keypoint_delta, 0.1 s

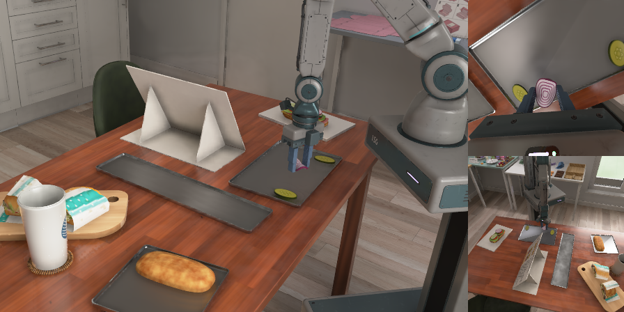R 213 656 1265, -1 100 0, 79 1 61, 42. Base. Camera 717, 2 45 89, 100 -5 0

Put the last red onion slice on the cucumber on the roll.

R500501500503499502496499497 B500500500
